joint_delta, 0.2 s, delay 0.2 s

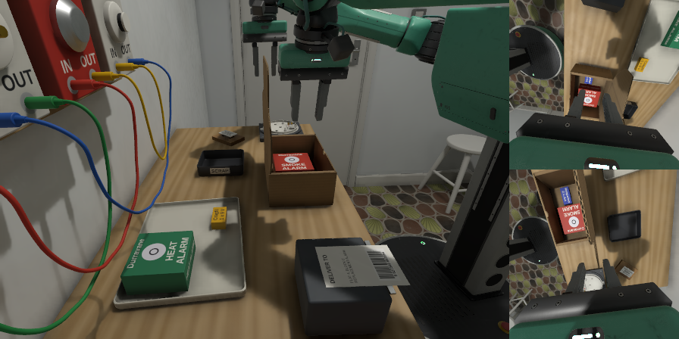R joints 107 29 -91 77 -74 95 -31, 673 -144 1105, 1 9 -100, 99 -16 0, 34. L joints 114 32 -107 83 118 -83 -51, 655 148 1076, -2 -18 -98, 99 -15 1, 34. Torso joints 580. Base. Camera 838 644 1245, -14 -86 -48, -98 18 -3

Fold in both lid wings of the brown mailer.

R501501500502500500501500 L479432514311521447397500 B500500500
